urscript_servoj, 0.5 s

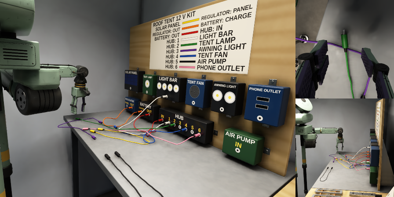R joints -111 100 87 103 -94 -92 -104, 473 450 69, -5 11 -99, 93 37 0, 54. Torso joints 617. Base. Camera 172 -711 350, 58 80 -16, 81 -58 5
servoj([-1.9383, 1.7528, 1.5152, 1.8044, -1.6456, -1.6140, -1.8186])
rq_move(141)
set_torso([0.617])
set_base([0.000, 0.000, 0.0000])

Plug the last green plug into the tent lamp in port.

servoj([-1.9431, 1.6770, 1.5500, 1.7673, -1.6750, -1.5692, -1.8695])
rq_move(204)
